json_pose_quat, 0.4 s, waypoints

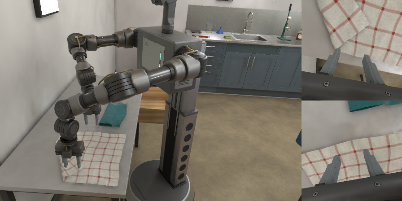R 459 -99 882, 0 0 -100, -84 54 0, 49. L 638 183 881, 0 0 -100, -84 54 0, 49. Base. Camera 752 976 1631, -47 -74 -48, -86 51 5
{"right": {"position": [0.459, -0.099, 0.882], "rotation": [0.002, 0.480, -0.877, 0.000], "gripper": 0.049}, "left": {"position": [0.638, 0.183, 0.881], "rotation": [0.000, 0.481, -0.877, 0.001], "gripper": 0.049}, "base": [0.000, 0.000, 0.000]}

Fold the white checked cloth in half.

{"right": {"position": [0.458, -0.101, 0.883], "rotation": [0.001, 0.480, -0.877, -0.001]}, "left": {"position": [0.637, 0.180, 0.882], "rotation": [0.001, 0.478, -0.879, 0.002]}, "base": [0.001, 0.000, 0.028]}
